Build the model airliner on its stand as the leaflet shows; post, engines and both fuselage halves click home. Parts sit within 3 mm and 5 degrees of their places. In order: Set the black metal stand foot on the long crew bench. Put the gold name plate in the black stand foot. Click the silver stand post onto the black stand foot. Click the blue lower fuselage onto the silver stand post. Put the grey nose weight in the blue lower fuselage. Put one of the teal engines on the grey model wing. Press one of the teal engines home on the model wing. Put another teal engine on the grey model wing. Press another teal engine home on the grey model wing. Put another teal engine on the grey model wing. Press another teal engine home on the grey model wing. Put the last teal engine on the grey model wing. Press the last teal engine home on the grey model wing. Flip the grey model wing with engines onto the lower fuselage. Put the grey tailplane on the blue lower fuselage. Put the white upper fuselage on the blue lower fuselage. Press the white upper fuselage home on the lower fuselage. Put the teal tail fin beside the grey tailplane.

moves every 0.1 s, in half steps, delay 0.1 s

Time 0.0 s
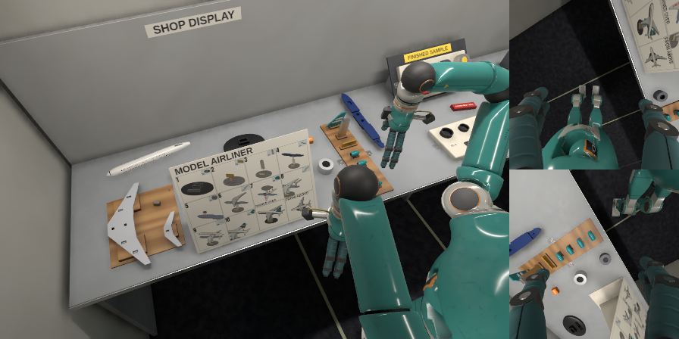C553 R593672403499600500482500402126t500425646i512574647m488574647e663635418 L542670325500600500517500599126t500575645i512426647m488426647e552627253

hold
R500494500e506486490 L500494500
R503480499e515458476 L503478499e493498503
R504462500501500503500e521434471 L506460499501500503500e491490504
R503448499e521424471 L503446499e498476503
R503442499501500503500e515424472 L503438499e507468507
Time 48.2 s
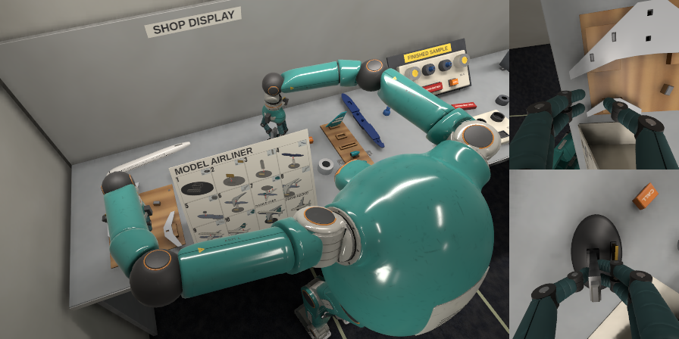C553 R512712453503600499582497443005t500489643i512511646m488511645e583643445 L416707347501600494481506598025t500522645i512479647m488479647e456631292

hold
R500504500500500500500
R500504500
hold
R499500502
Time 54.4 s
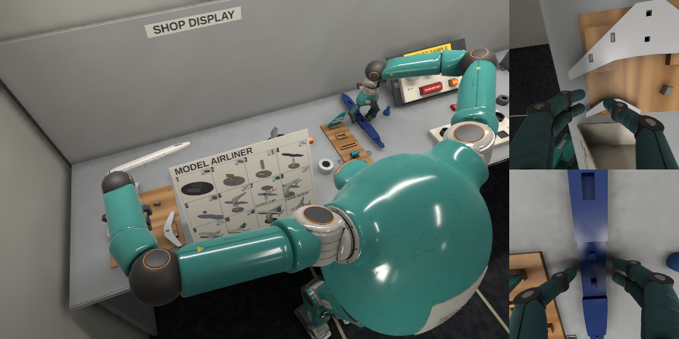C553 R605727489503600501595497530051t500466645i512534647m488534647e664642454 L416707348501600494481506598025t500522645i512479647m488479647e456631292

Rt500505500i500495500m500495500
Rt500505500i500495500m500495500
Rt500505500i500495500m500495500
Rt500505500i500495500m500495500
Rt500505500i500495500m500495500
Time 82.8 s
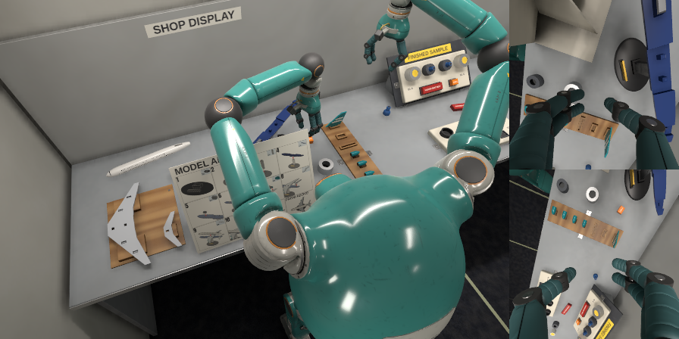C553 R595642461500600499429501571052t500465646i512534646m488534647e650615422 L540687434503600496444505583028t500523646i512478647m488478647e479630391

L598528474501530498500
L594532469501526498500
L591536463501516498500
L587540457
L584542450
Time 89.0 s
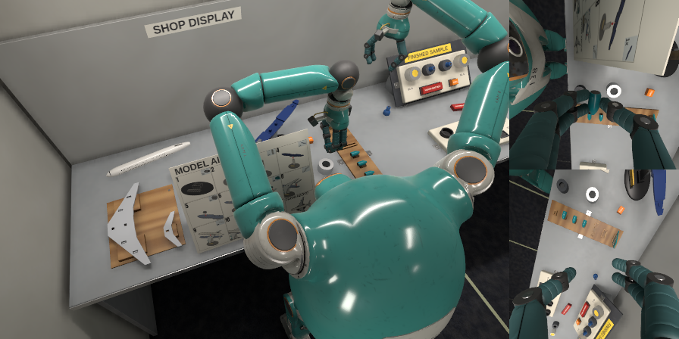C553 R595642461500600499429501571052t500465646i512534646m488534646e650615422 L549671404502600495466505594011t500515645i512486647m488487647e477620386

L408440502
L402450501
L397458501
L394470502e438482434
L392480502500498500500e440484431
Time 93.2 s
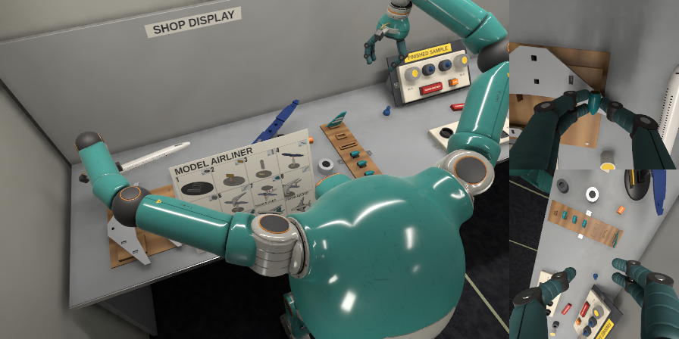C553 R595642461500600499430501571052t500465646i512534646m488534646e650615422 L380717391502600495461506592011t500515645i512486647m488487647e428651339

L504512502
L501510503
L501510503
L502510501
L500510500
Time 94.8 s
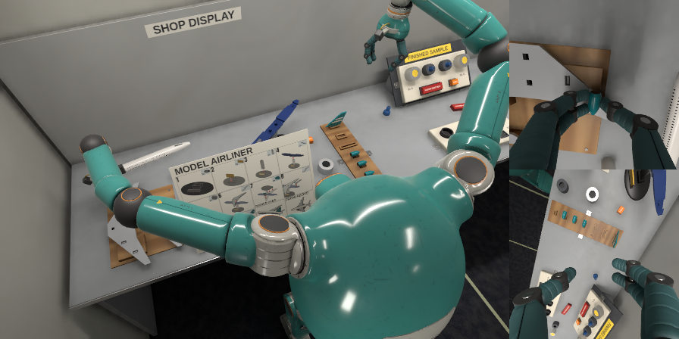C553 R595642461500600499429501571052t500465646i512534646m488534646e650615422 L381720392501600495462506592012t500516645i512486647m488487647e428652339

Lt500502500i500497500m500497500
L500502500t500503500i500496500m500496500
Lt500506500i500493500m500492500
Lt500506500
Lt500503500
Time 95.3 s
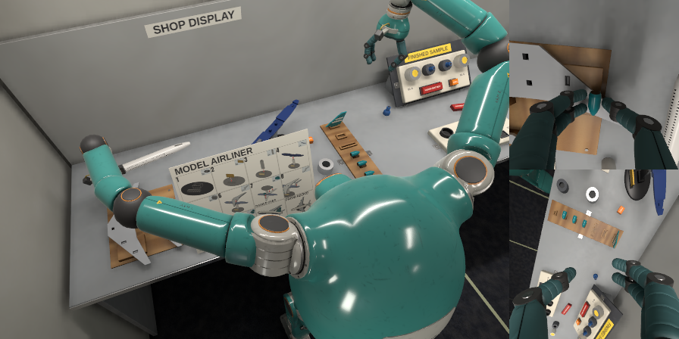C553 R595642461500600499429501571052t500465646i512534646m488534647e650615422 L381720392502600494462506592023t500521646i512481647m488481647e428652339

Lt500501500
hold
L500492500
L500474500
L504468493502502501500
L511478481506506501500
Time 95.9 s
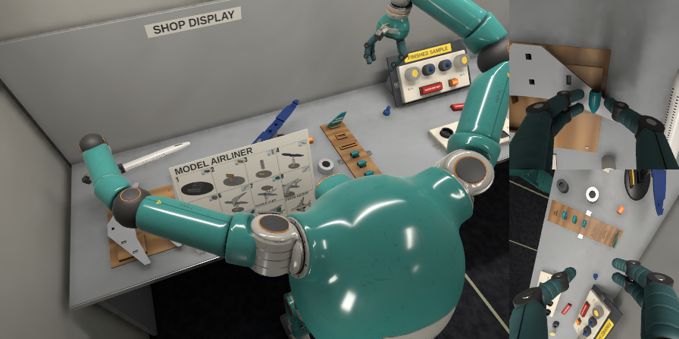C553 R595642461500600499430501571052t500465646i512534646m488534646e650615422 L381718392502600494462506592028t500523646i512478647m488478647e427651338

L517492473508508502500
L514498478506506501500
L509500487
hold
L501500498500500500500
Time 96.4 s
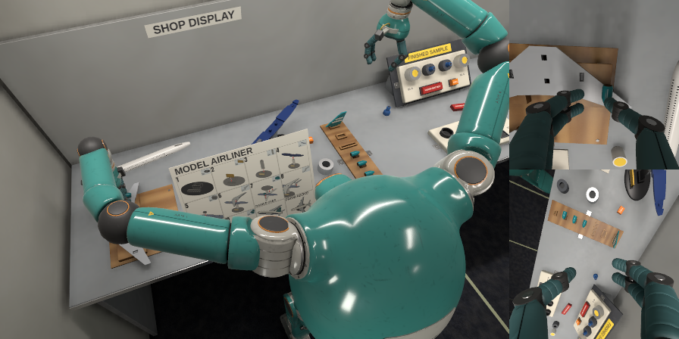C553 R595642461500600499430501571052t500465646i512534646m488534646e650615422 L384715387500600499467501594028t500523646i512478647m488478647e425646326

hold
hold
hold
hold
L500502500
L501506498
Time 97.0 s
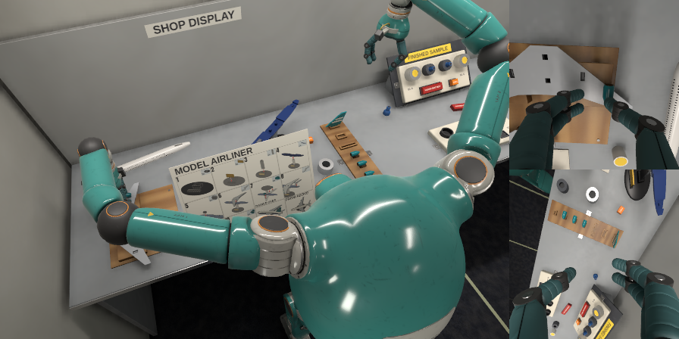C553 R595642461500600499429501571052t500465646i512534646m488534647e650615422 L384715387500600499467501594028t500523646i512478647m488478647e425646326

L501510498
L502512496
L502514496
L500518496
L501522494
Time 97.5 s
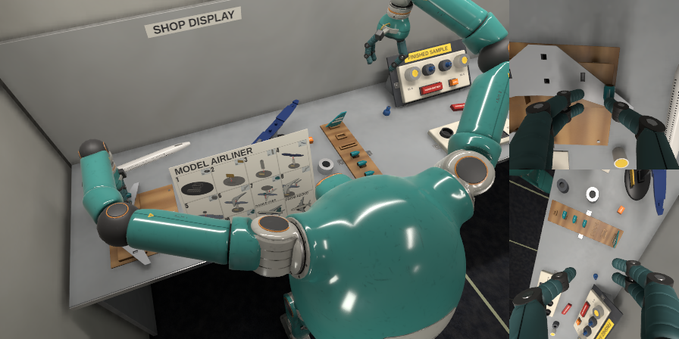C553 R595642461500600499430501571052t500465646i512534646m488534646e650615422 L384716386499600500466499594028t500523645i512478647m488478647e425646325

L503526495498502499500
L504530493
L503534490
L503536490t500501502
L504540489
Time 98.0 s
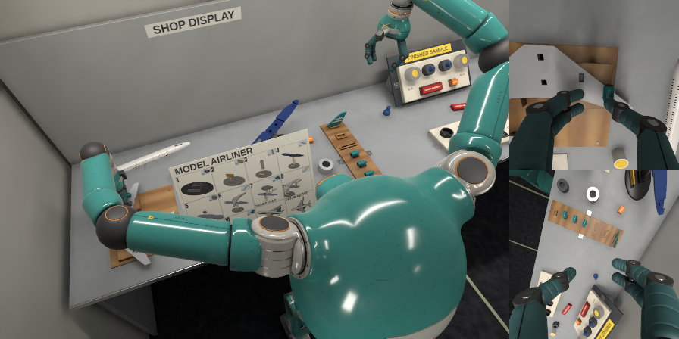C553 R596642461500600499430501571052t500465646i512534646m488534646e649615422 L384717386498600503467496594028t500523644i512478647m488478647e425646323

R495500502 L497504501500500500500
Lt500501503
hold
hold
L498506499
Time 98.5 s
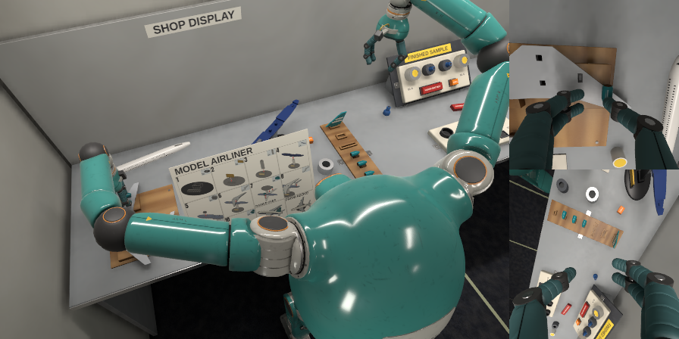C553 R595642461500600499429501571052t500465646i512534646m488534646e650615422 L384716387497600505467495594027t500522646i512478647m488478647e425646322

Lt500503501
hold
L499498502
L500486504t500502500
L498478508t500500499
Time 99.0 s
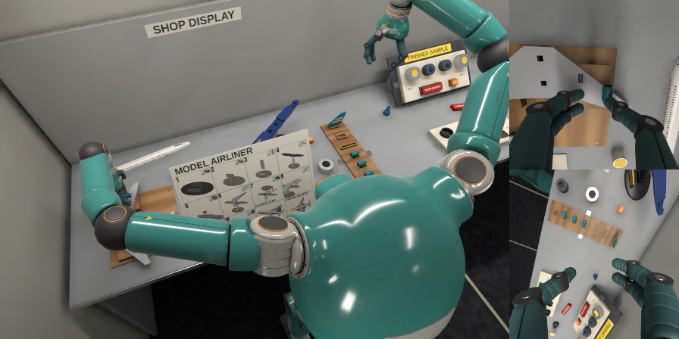C553 R595642461500600499430501571052t500465646i512534646m488534646e650615422 L384716387498600504467496594029t500524647i512478647m488478647e425646323

L497480505t500499499
L498488504
hold
hold
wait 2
L513486505
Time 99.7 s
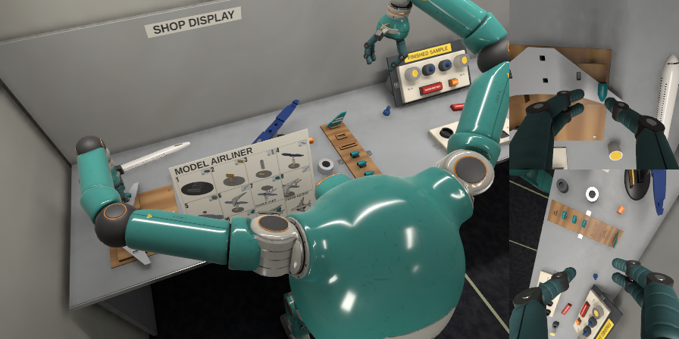C553 R595642461500600499430501571052t500465646i512534646m488534646e650615422 L383712388498600504467496594029t500524646i512478647m488478647e425645324

L533470511
L556458519
L576454528
L587452532
L595454531
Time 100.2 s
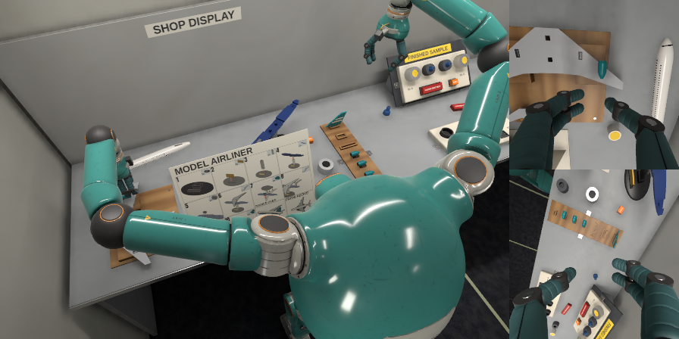C553 R595642461500600499429501571052t500465646i512534646m488534646e650615422 L394704392498600504467496594029t500524646i512478647m488478647e425641322

L596454532
L596454532
L597454530
L597456530
L597456530e508484536
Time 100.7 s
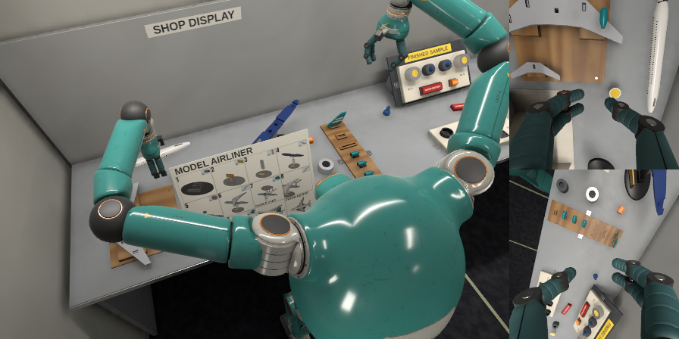C553 R595642461500600499430501571052t500465646i512534646m488534646e650615422 L420691400497600504467496594029t500524646i512478647m488478647e426637324

L596456529
L597454528
L598458524
L600456525498500499500
L598454524496500498500
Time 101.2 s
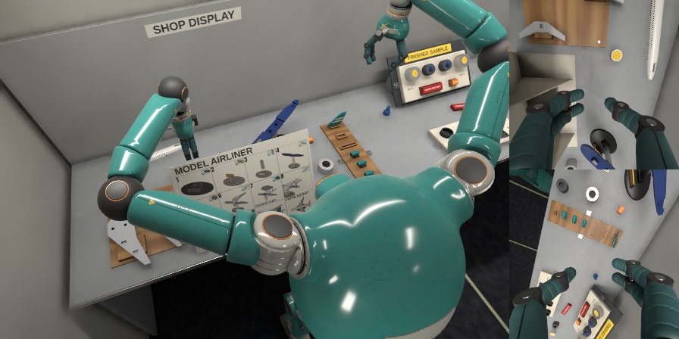C553 R595642461500600499430501571052t500465646i512534646m488534647e650615422 L447679408498600503467496594029t500524646i512478647m488478647e429633335

L599456520
L600456518
L602456517499500497500e534474559
L602458514e539468558
L603462511498500499500e545456552
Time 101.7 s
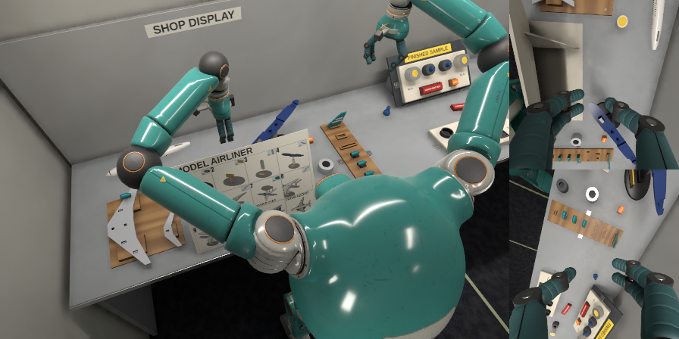C553 R595642461500600499430501571052t500465646i512534646m488534646e650615422 L474667413498600502467498594029t500524646i512478647m488478647e436628352

L604464509498500499500e551458553
L606468506498500499500e552466551
L607474504
L607482504496500498500
L608490502
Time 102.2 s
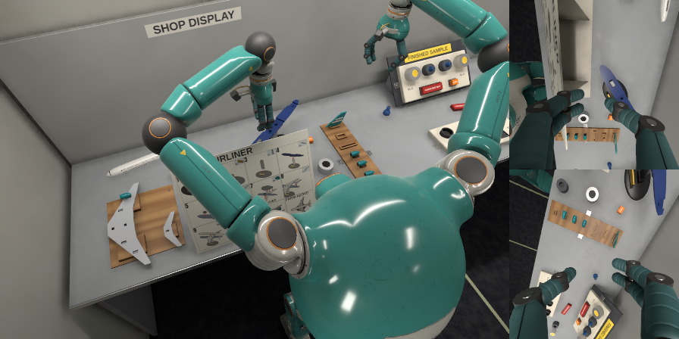C553 R595642461500600499429501571052t500465646i512534646m488534646e650615422 L502658415498600501467499594029t500524646i512478647m488478647e450619367

L610500503
L609510500499500497500
L607522499497500496500
L607532499
L603542499498500499500
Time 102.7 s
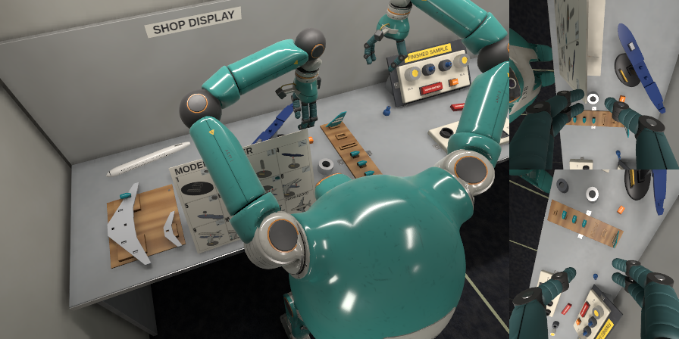C553 R595642461500600499430501571052t500465646i512534646m488534646e650615422 L532659416500600498467502594029t500524646i512478647m488478647e469616380

L598550499
L594556499498500499500
L590562499
L586570497499500497500
L583572498499500497500
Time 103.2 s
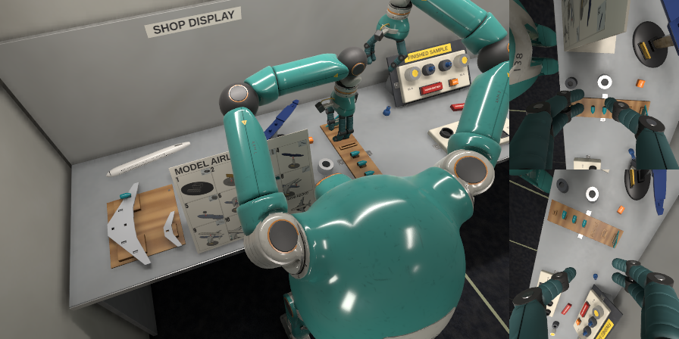C553 R595642461500600499430501571052t500465646i512534646m488534647e650615422 L559673415500600496467503594029t500524646i512478647m488478647e490620391

L581576498
L578578499
L574580497498500499500
L570580497
L563576498
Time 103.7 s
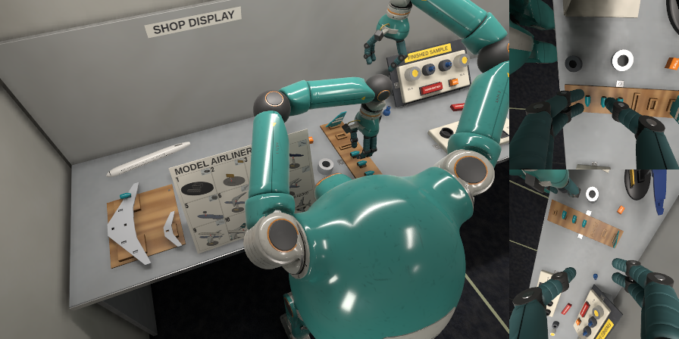C553 R595642461500600499430501571052t500465646i512534646m488534646e650615422 L580694415500600495467505594029t500524646i512478647m488478647e509631396

L553568499
L543554501501500498500
L532544499
L521530500
L512518502
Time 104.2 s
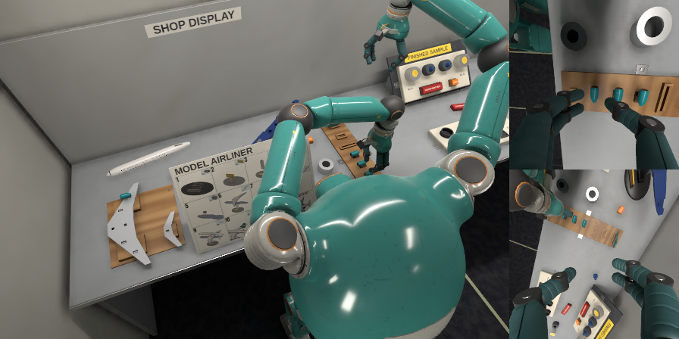C553 R595642461500600499429501571052t500465646i512534646m488534646e650615422 L594710415501600494467506594029t500524646i512478647m488478647e523641395

L506508501
hold
hold
L500500500
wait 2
L502518501
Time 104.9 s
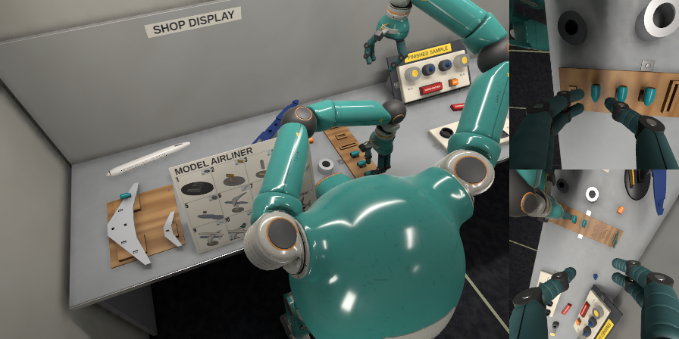C553 R595642461500600499429501571052t500465646i512534646m488534646e650615422 L595713415501600495467505594029t500524646i512478647m488478647e525643395

L501534503500498500500
L499540502
L499536502
L500528500
L500518500
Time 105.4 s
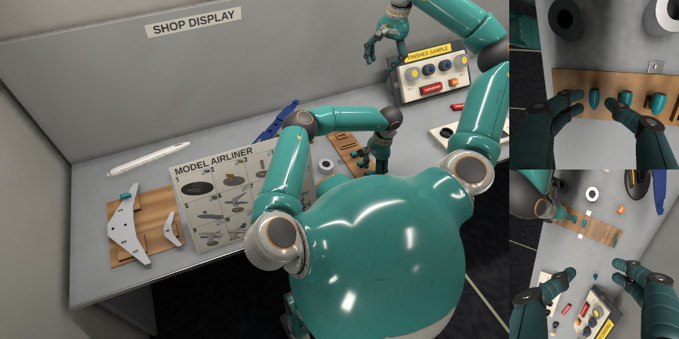C553 R595642461500600499430501571052t500465646i512534646m488534646e650615422 L595721415501600495466505594029t500524646i512478647m488478647e526647395

L500510500
hold
hold
Lt500494500i500505500m500505500
Li500506500m500506500
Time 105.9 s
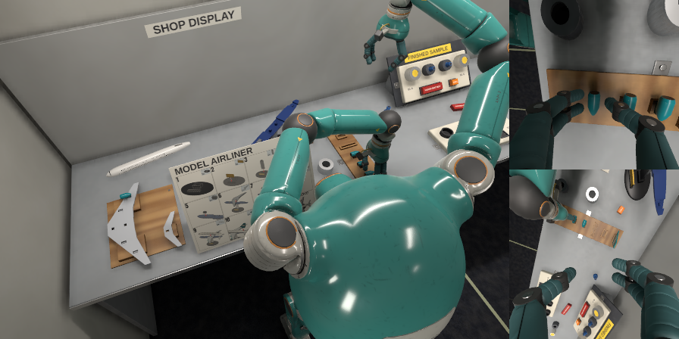C553 R595642461500600499430501571052t500465646i512534646m488534647e650615422 L595723415501600495466505594029t500524646i512478647m488478647e526649395

Lt500494500m500506500
Lt500494500i500506500m500506500
Lt500494500i500506500m500506500
Lt500496500i500506500m500506500
Lt500496498i500504499m500503499
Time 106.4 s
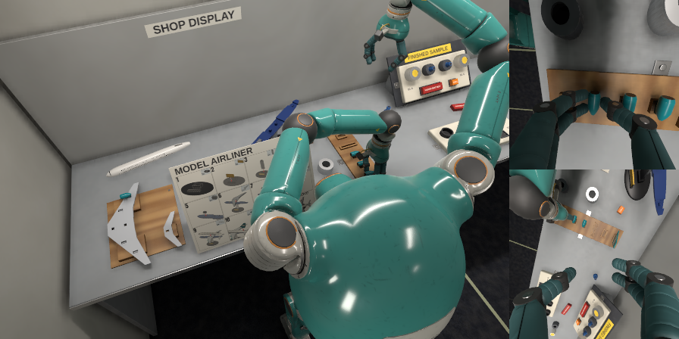C553 R595642461500600499430501571052t500465646i512534646m488534647e650615422 L595723415501600495466505594014t500516647i512485648m488485647e526649395

Lt500489495i500508496m500507496
Lt500483492i500512494m500511494
Lt500482491i500513494m500513494
L500498500t500483492
L500484500
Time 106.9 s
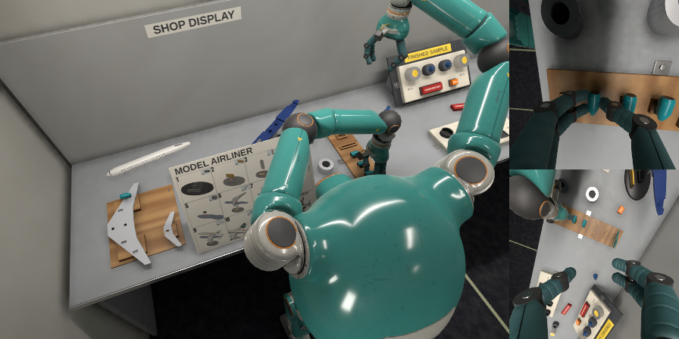C553 R595642461500600499430501571052t500465646i512534646m488534646e650615422 L595723415501600495466505594011t500514645i512485647m488486646e526649395

L500468500t500484493i500514495
L500468500
L500480500
L500490500
L499496502
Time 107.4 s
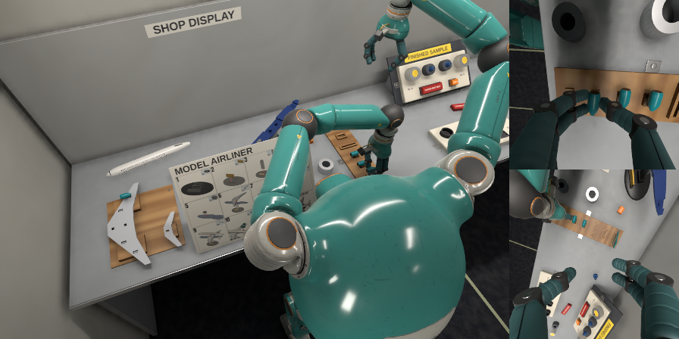C553 R595642461500600499430501571052t500465646i512534646m488534646e650615422 L596717415501600495466505594011t500514645i512485647m488486646e526645395

hold
hold
hold
L485486494
L467468489
L449450486
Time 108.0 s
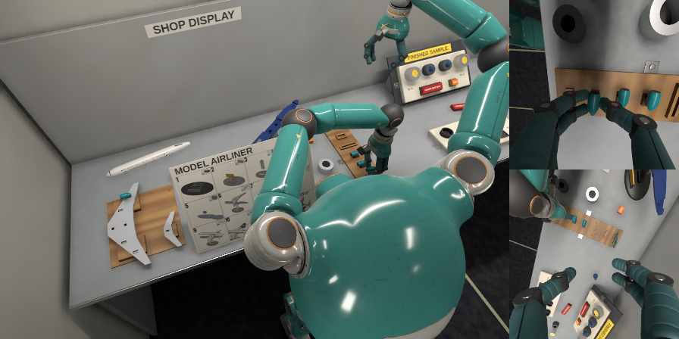C553 R595642461500600499430501571052t500465646i512534646m488534646e650615422 L594716415501600495466505594011t500514645i512485647m488486646e524644395

L435438481
L427428479
L424424481500500500500
L421422482
L421422482
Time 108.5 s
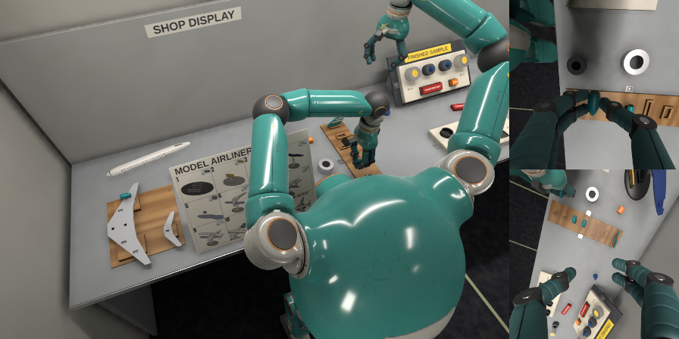C553 R595642461500600499429501571052t500465646i512534646m488534646e650615422 L577699410502600496466505594011t500514645i512485647m488486646e504632396

L422422485
L423422487
L420422488
L418424492
L416428495
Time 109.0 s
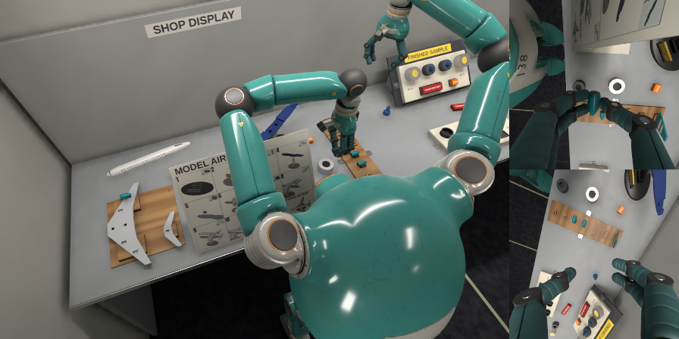C553 R595642461500600499430501571052t500465646i512534646m488534646e650615422 L556678406502600495466505594011t500514645i512485647m488486646e483621389

L415432497
L410436499
L402444499
L397456501
L394466502
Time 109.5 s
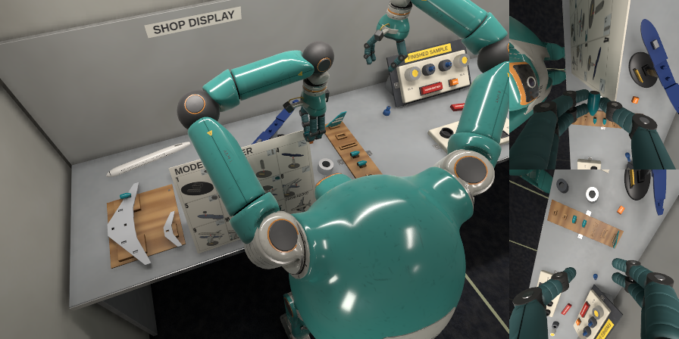C553 R595642461500600499430501571052t500465646i512534646m488534647e650615422 L531660405502600495466505594011t500514645i512485647m488486646e464615377

L392476502
L392488502499498502500e442498439
L390498501e448492433
L390504501e450504436
L390510501e455516444
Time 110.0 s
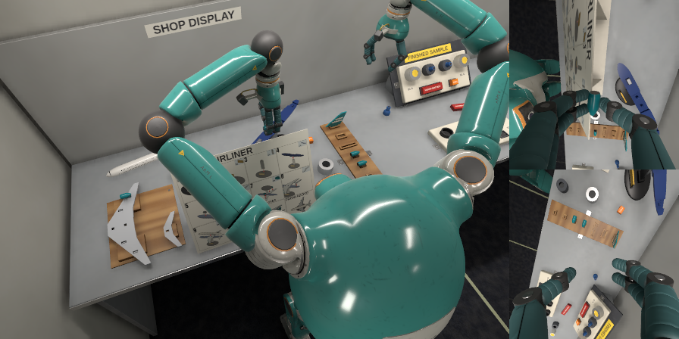C553 R595642461500600499430501571052t500465646i512534646m488534647e650615422 L502655405502600495465506593011t500514645i512485647m488486646e447615361

L389520503499498502500
L392524502
L390530501
L394534499
L395538495
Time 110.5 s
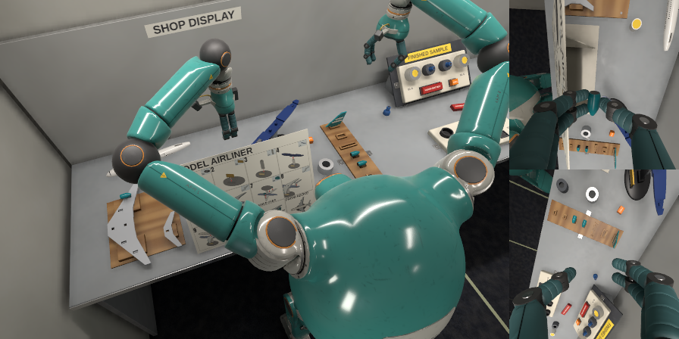C553 R595642461500600499430501571052t500465646i512534646m488534646e650615422 L472660405502600494464506593011t500514645i512485647m488486646e436621347

L397540492
L397544489499498502500i500515494
L400546487
L402548483
L402550479e489512462
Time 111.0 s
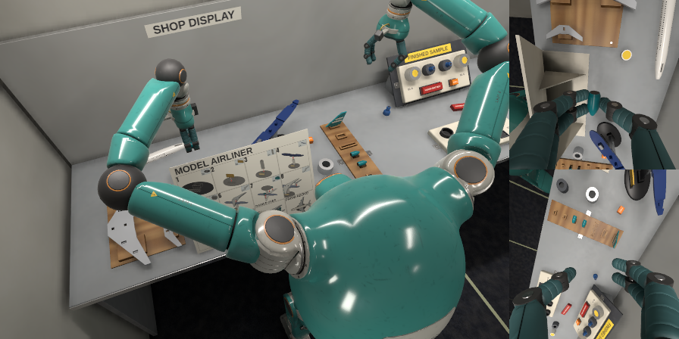C553 R595642461500600499430501571052t500465646i512534646m488534646e650615422 L444671403501600494463506593011t500514645i512485647m488486646e430628335

L404552475e491510463
L408552473
L409556471
L407554470
L409556466500498500500
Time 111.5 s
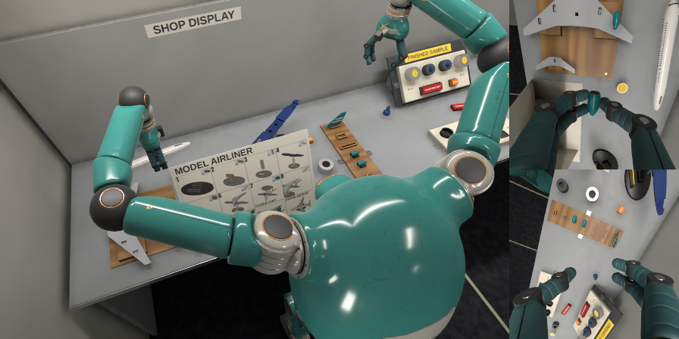C553 R595642461500600499430501571052t500465646i512534646m488534646e650615422 L419685396501600494463506593011t500514645i512486647m488486646e427632326

L412556466
L410558465
L413560464
L417560464499500502500
L422556467
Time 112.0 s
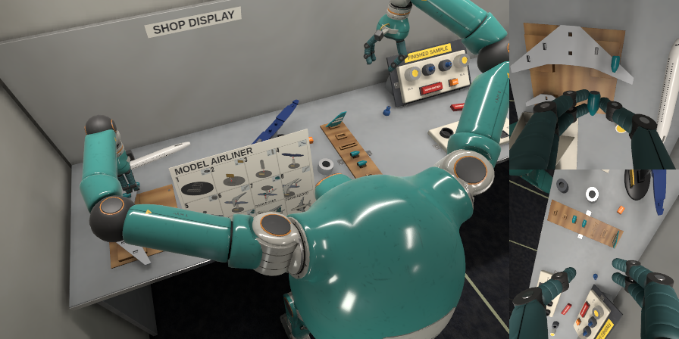C553 R595642461500600499429501571052t500465646i512534646m488534647e650615422 L394701386502600494463507593011t500514645i512486647m488486646e426638324

L432550470
L447544476
L460538481499498502500
L478530490
L493522496
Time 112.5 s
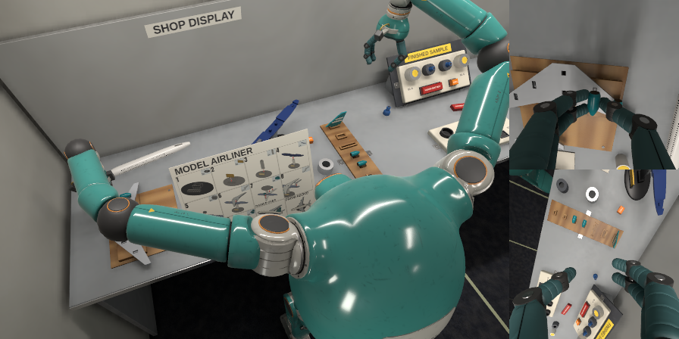C553 R595642461500600499430501571052t500465646i512534646m488534646e650615422 L378714379502600493462507592011t500514645i512486647m488486646e426645328

L500512500
hold
L500502500
hold
hold
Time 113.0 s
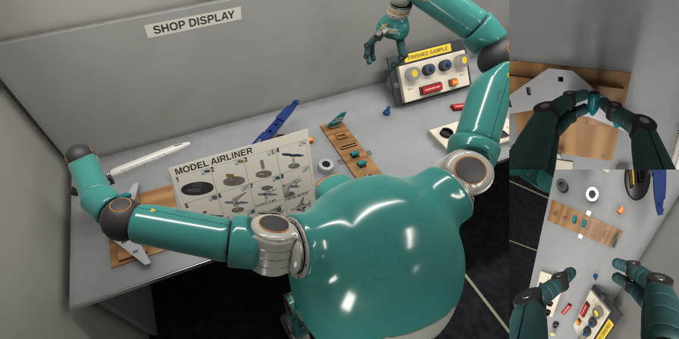C553 R595642461500600499430501571052t500465646i512534646m488534647e650615422 L377717379501600493462507592011t500514645i512485647m488486646e426647328

hold
L500502500502500501500
L503506499
L503510499502502501500
L500510500
L500510500502500501500
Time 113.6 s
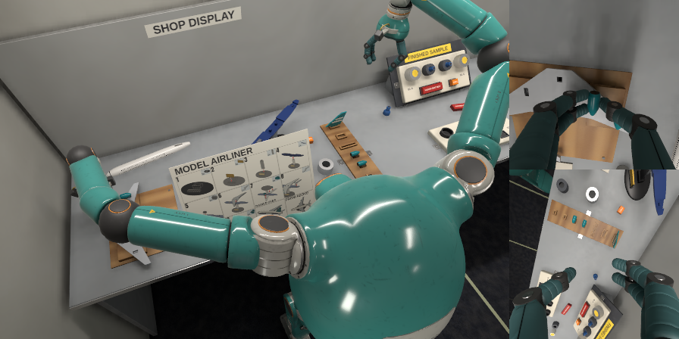C553 R595642461500600499429501571052t500465646i512534646m488534647e650615422 L377718378500600494462506592011t500514645i512486647m488486646e425647327

L502512501502500501500
L500512500
L500510500t500485494i500515493
L500510500
L501510498
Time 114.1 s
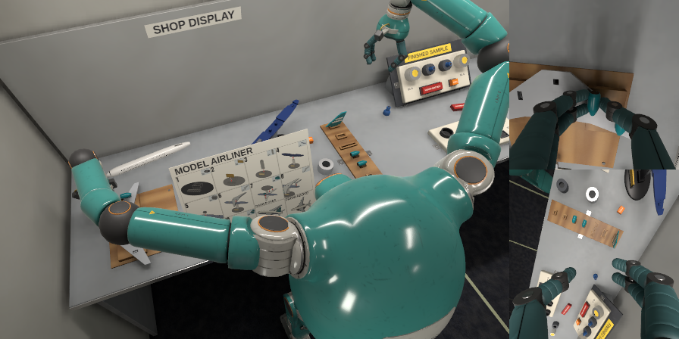C553 R595642461500600499429501571052t500465646i512534646m488534646e650615422 L377721378500600495463505593011t500514645i512486647m488486646e425648327

L501500498
Li500514494m500511496
hold
hold
hold
